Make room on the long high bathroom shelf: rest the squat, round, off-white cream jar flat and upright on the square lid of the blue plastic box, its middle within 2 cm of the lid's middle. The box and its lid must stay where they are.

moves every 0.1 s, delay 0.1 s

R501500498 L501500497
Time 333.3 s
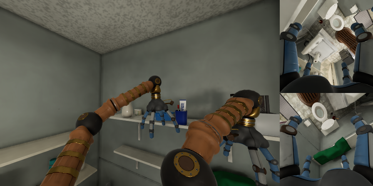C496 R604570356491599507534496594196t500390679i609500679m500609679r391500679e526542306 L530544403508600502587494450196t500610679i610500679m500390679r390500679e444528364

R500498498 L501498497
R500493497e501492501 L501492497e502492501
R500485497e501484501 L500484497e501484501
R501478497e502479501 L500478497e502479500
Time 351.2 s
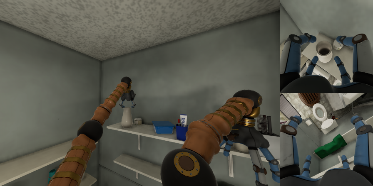C496 R604570356491599507534496594196t500390679i609500679m500609679r391500679e527542306 L477509493494557582568442546099t500559679i559500679m500441679r440500679e444542371

L539517497509489501500t500506500i506500500m500494500r495500500e527538516
L540523504511489502500t500503500i503500500m500497500r497500500e535544516
L539528509512490502500t500506500i506500500m500493500r493500500e543549515
L536529511513491503500t500502500i503500500m500497500r497500500e549556511
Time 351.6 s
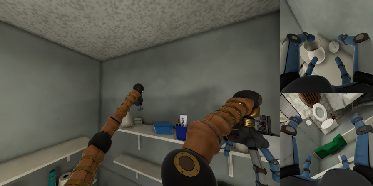C496 R604570356491599507534497594196t500390679i609500679m500609679r391500679e526542306 L492518495481544588561435546109t500565679i564500679m500436679r436500679e457560378

L532532514513493504500t500506500i507500500m500493500r493500500e549556507
L528534517513495505500t500502500i503500500m500498500r497500500e545555502
L522535520512497505500t500507500i507500500m500493500r493500500e538549499
Re504502502 L516535522511498504500m500495500e530544496
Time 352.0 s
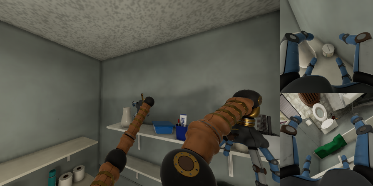C496 R604570356491599507534496594196t500390679i609500679m500609679r391500679e526542306 L503531504473528592561431539119t500570679i570500679m500431679r430500679e474582379

L508531522509500504500t500504500e519534497
L502527519506502503500e509527497
L498522516504502502500e506518498
L496515512503502501500e507514497
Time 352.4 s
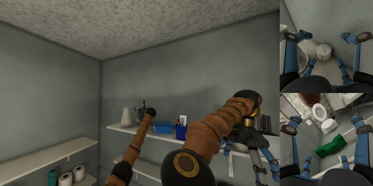C496 R604570356491599507534496594196t500390679i609500679m500609679r391500679e526543306 L505542513474519595564430532127t500573679i573500679m500427679r427500679e480595378

L497509507e506507498
L499505503501501501500e505504498
L500503500e504503498
hold
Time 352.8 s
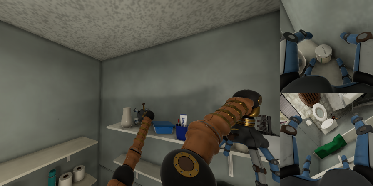C496 R604570356491599507534496594196t500390679i609500679m500609679r391500679e526543306 L504545517475517595565430529127t500573679i573500679m500427679r427500679e482598377

L500500497
hold
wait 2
L497499497
L494499497e501502499
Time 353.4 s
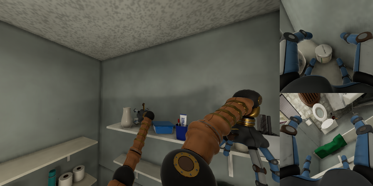C496 R604570356491599507534496594196t500390679i609500679m500609679r391500679e526542306 L503545517475517595565430529127t500573679i573500679m500427679r427500679e481598377

L492500497e504503499
L493500496e505503499
L493499495e504504498
L494499494e506504498
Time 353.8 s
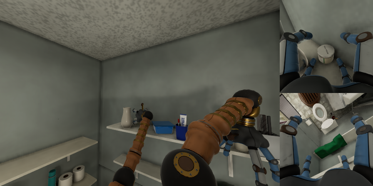C496 R604570356491599507534496594196t500390679i609500679m500609679r391500679e526542306 L500546516475517595565430529127t500573679i573500679m500427679r427500679e482601376

L493500493e505506498
L493500492e502507498
L493499493e501504499
L494499494
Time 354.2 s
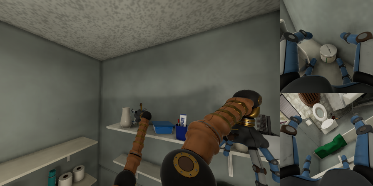C496 R604570356491599507534497594196t500390679i609500679m500609679r391500679e525542306 L497545514475517595565430529126t500573679i573500679m499428679r427500679e483604376

L495500495
L496500495
Lm502498500
hold
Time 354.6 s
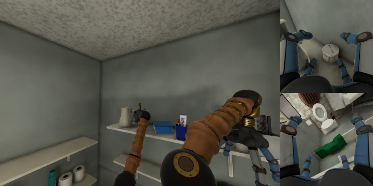C496 R604570356491599507534496594196t500390679i609500679m500609679r391500679e526543306 L495546513475517595565430529126t500573679i573500679m499428679r427500679e483605376

Lm502497500
hold
L500499498t500503500i502500500m501495500r498500500
L501500501501502500500m501494500
L503502505503503501500i502500500r498500500
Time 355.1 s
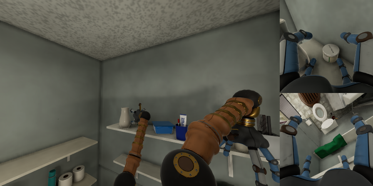C496 R604570356491599507534496594196t500390679i609500679m500609679r391500679e526543306 L495545514476517596565430528132t500575679i574500679m500424679r426500679e483605376

L503503509504504501500t500502500i503500500m501495500r497500500
L504503511505505501500
L504502511506507500500m499500500
L503502510506508500500m499502500
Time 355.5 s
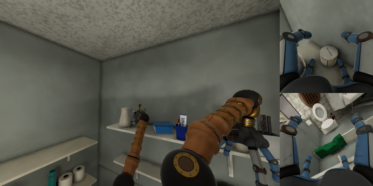C496 R604570356491599507534496594196t500390679i609500679m500609679r391500679e526543306 L497547519481511598568429521138t500577679i577500679m501420679r423500679e482606376

L501501509505508501500
L499501507505508501500
L499501505504508500500m500501500
L499500503503508500500
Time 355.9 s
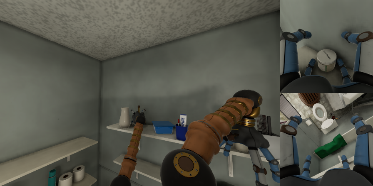C496 R604570356491599507534496594196t500390679i609500679m500609679r391500679e526543306 L498547524494503600570429507136t500577679i577500679m500422679r423500679e477610376

L499499502502506501500
L500499500502504501500
L502499499501503501500
L501500498500503500500
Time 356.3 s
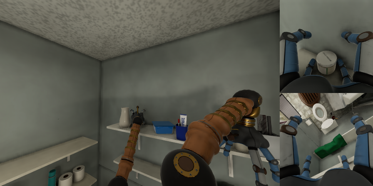C496 R604570356491599507534496594196t500390679i609500679m500609679r391500679e526543306 L498547526501501600571429500135t500577679i577500679m500422679r423500679e474611377

hold
hold
L500499498
hold
Lt500497500i497500500m500503500r503500500
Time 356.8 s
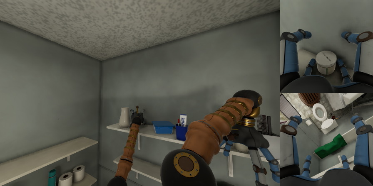C496 R604570356491599507534496594196t500390679i609500679m500609679r391500679e526543306 L497547526502501600570429499135t500577679i577500679m500422679r423500679e473611377

Lt500491500i491500500m500508500r509500500
Lt500488500i488500500m500512500r512500500
Lt500488500i488500500m500512500r512500500
Lt500490500i489500500m500512500r501500500
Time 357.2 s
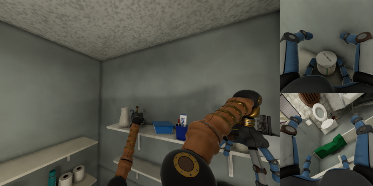C496 R604570356491599507534496594196t500390679i609500679m500609679r391500679e526543306 L497547526502501600570429499117t500567679i568500679m500430679r431500679e473611377

Lt500499500i496500500m499505500r505500500
Lt500492498i485500497m499518497r519499497
Lt500482495i472500492m499532492r535499492
Lt500474492i464500487m498542486r544498486
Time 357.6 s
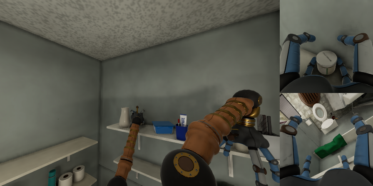C496 R604570356491599507534496594196t500390679i609500679m500609679r391500679e526543306 L497547526502501600570429499103t500558678i555500677m503436679r436503678e473611377

Lt500485496i479500493m494533490r534495490
Lt500514505i522500507m492498502r497489503
Lm487494504r492485505
Lm486494504r492484504
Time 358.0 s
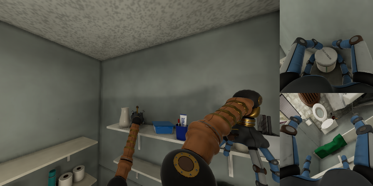C496 R604570356491599507534496594196t500390679i609500679m500609679r391500679e526543306 L497547526502501600571429499088t500549677i542500675m511442678r443508678e473611377

Lm490501501r500490501
L501498497m489505499r504493499
L501495496m489508498r507494498
L502492495501499500500m490510498r509495498
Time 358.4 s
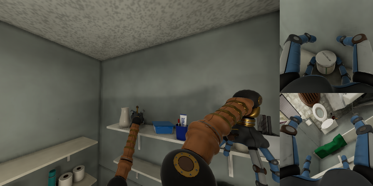C496 R604570356491599507534496594196t500390679i609500679m500609679r391500679e526543306 L497547526502501600571429499107t500558679i559500679m501432680r432499681e473611377

L503488493501498500500m492513498r512495498
L505485491500498500500m493515498r514495498e503490501
L506484489500497500500m494517497r516495497
L506487489m494518497r518495497
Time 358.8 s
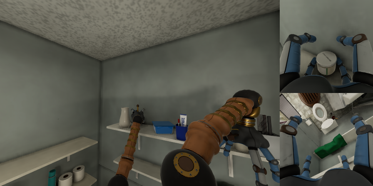C496 R604570356491599507534497594196t500390679i609500679m500609679r391500679e526543306 L498542524500501600571429501107t500558679i559500679m499432680r432500680e475608377

L505494492500499500500m494519496r519495497
L502497496m494520496r520494497
Lm493521496r520493496
Lm492521496r521491496
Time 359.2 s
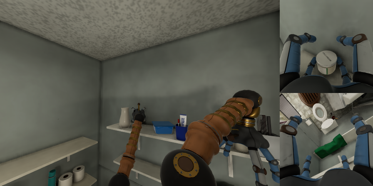C496 R604570356491599507534496594196t500390679i609500679m500609679r391500679e526543306 L500540522498501600570429502104t500558679i559500679m501435679r435503679e476607377

Lm491522496r521490496
L501499496m491522495r522489496
Lm490523495r522488496
Lm489523495r523488495
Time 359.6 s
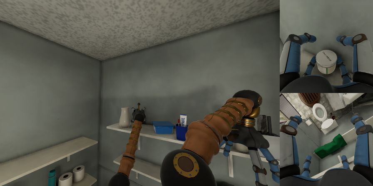C496 R604570356491599507534496594196t500390679i609500679m500609679r391500679e526543306 L500540522498501600570429502102t500558679i559500679m503437679r437504679e476607377

Lm488524495r523487495
Lm487525494r524486495
L504497494501499500500m486526494r524486494
L508493489501498500500m485526494r525485494
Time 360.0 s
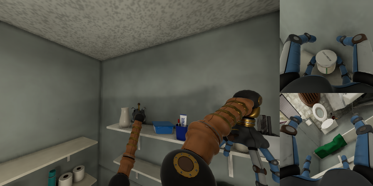C496 R604570356491599507534496594196t500390679i609500679m500609679r391500679e526543306 L500539522497501600570429502102t500558679i559500679m504437679r437504679e477607377

L514488483500498500500m485527493
L518484478500498500500m484527493r526484494
L523481473m483528493r527483493
L526480470m483529492e513495498
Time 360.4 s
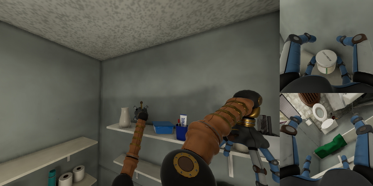C496 R604570356491599507534497594196t500390679i609500679m500609679r391500679e526543306 L507534514495501600570429504102t500558679i559500679m504437679r437503679e482607375

L528479467500502501500m482530492r528482493
L529481465500504500500r529481492
L530484464500505500500m481531491r530481492
L531487464500506500500r530480492e511503496
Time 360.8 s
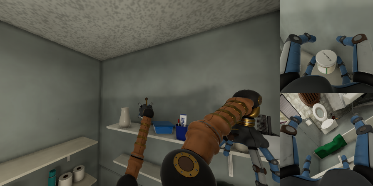C496 R604570356491599507534497594196t500390679i609500679m500609679r391500679e526543306 L520526500500501600571429500102t500558679i559500679m504437679r437503679e488607374

L532489464500508500500m480532491r531480491
L532491463500509500500m479533490r532479491
L532492463500509500500
L531493463500509500500m478534489r533478490e509504496
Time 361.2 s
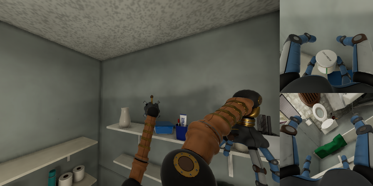C496 R604570356491599507534497594196t500390679i609500679m500609679r391500679e526543306 L533522485512501599570429492101t500558679i559500679m503438679r437503679e492610372

L530496464500510500500r534478490e507506496
L527499467500510500500m477535489r534477489e506507496
L523501471500510500500m477536488r535476489
L519502475500509500500m476536488r536476488
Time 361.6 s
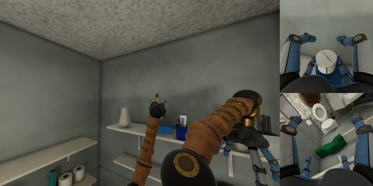C496 R604570356491599507534497594196t500390679i609500679m500609679r391500679e526543306 L546521471526501596568429482102t500558679i559500679m503437679r437503679e495614370

L514504481500507500500m476537487
L509506487500505500500m475538487r537475488
L504505492500504500500r538475487
Lm474539486r538474487
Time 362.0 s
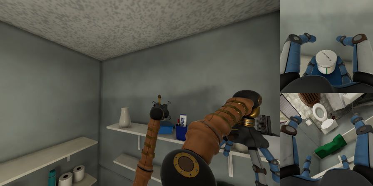C496 R604570356491599507534497594196t500390679i609500679m500609679r391500679e526543306 L550523465534500594567429476102t500558679i559500679m503437679r437503679e496617368

Lr539474486
Lm473540485
Lm473541485r540473485
Lm472541484r541473485
L500502497m472542484r541472484
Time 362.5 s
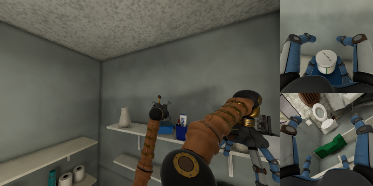C496 R604570356491599507534496594196t500390679i609500679m500609679r391500679e526543306 L550523465535501594567429476101t500558679i559500679m503438679r437503679e496617368

L500507497m471542483r542472484
L500510498m471543483r543472483
L500510498m470543483r543471483
L500508497m470544482r544471482e497507499
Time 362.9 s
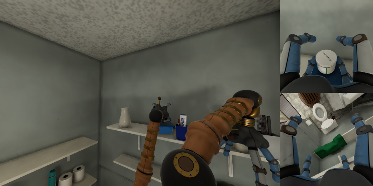C496 R604570356491599507534496594196t500390679i609500679m500609679r391500679e526543306 L550527465535501594567429476101t500558679i559500679m504438679r437503679e495621367

L500508497m469544482r544470482e496506500
L500507497m468544481r545470481
L500505497r545469481
L500502497
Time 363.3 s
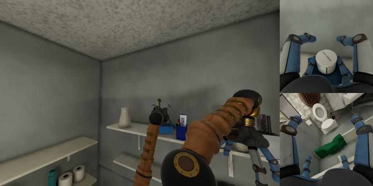C496 R604570356491599507534496594196t500390679i609500679m500609679r391500679e526542306 L550530465535501594567429476101t500558679i559500679m504438679r438503679e494623367

Lm468544481
hold
Lr545469480
Lt500501500i501500500r544469481
Lt500507500i507500500m468539483r539468483
L500498497t500512500i512500500m467533485r533468485
L500496497t500516500i516500500m466526488r526467488
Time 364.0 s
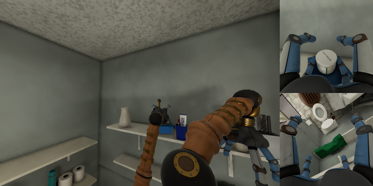C496 R604570356491599507534496594196t500390679i609500679m500609679r391500679e526542306 L550530465535501594567429476105t500562679i562500679m504438679r438503679e494623367

L500494498t500517500i518500500m466518491r518466491
L501493498t500518500i518500500m467511494r511468494
L501494497t500518500i519500500m470505497r505470497
L501496498t500515500i515500500m472501498r501472498
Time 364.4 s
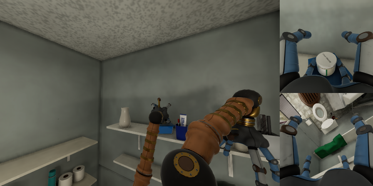C496 R604570356491599507534496594196t500390679i609500679m500609679r391500679e526542306 L550527465535500594566429475138t500584679i583500679m493427679r427492679e495621368

L501497499m476500499r499478499
L501499499m481499498r499482498
L501501500m485499498r499487498
Lm489499498r498491498
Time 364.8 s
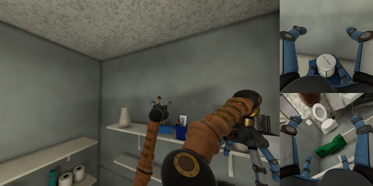C496 R604570356491599507534496594196t500390679i609500679m500609679r391500679e526543306 L550524465535500594566429475161t500596679i595500679m484416680r417483680e495619369

Lm493498499r497494499
Lm497498499r496497499
Lm500497499r496500499
Lt500498500i499500500m503498499r497503499
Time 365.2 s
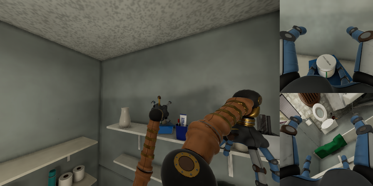C496 R604570356491599507534496594196t500390679i609500679m500609679r391500679e526542306 L550524465535500594567429476166t500596679i595500679m480411679r411480679e495619368

Lt500502500i503500500m505494500r493506500
Lm511493500r493515500
Lm515494500r494516500
Lm511496500
